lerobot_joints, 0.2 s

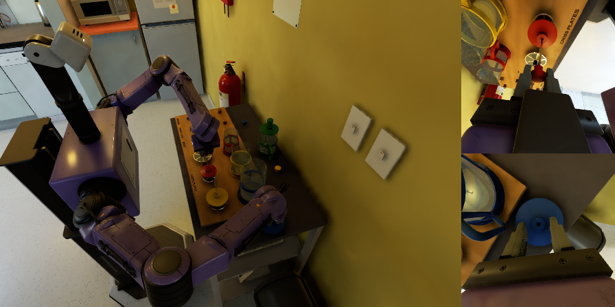R joints 112 58 57 96 88 64 -32, 577 -273 38, 25 26 -93, 71 -70 -1, 42. L joints 121 5 75 92 -17 -128 37, 403 4 170, 0 41 -91, -100 -1 0, 26. Torso joints 666. Base. Camera 322 -675 818, 18 69 -70, 96 -29 -3
{"right_j1.pos": 111.5, "right_j2.pos": 58.0, "right_j3.pos": 57.0, "right_j4.pos": 95.8, "right_j5.pos": 88.4, "right_j6.pos": 63.9, "right_j7.pos": -31.9, "right_grip.pos": 44, "left_j1.pos": 121.1, "left_j2.pos": 4.6, "left_j3.pos": 75.3, "left_j4.pos": 92.3, "left_j5.pos": -16.9, "left_j6.pos": -128.3, "left_j7.pos": 36.6, "left_grip.pos": 28, "t1.pos": 666.2, "forward.pos": 0.0, "left.pos": 0.0, "turn_left.pos": 0.0}

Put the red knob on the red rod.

{"right_j1.pos": 111.6, "right_j2.pos": 58.0, "right_j3.pos": 57.0, "right_j4.pos": 95.8, "right_j5.pos": 88.4, "right_j6.pos": 63.9, "right_j7.pos": -31.9, "right_grip.pos": 44, "left_j1.pos": 120.4, "left_j2.pos": 4.6, "left_j3.pos": 75.1, "left_j4.pos": 92.8, "left_j5.pos": -17.9, "left_j6.pos": -127.5, "left_j7.pos": 36.6, "left_grip.pos": 25, "t1.pos": 666.2, "forward.pos": 0.1, "left.pos": 0.0, "turn_left.pos": 0.0}
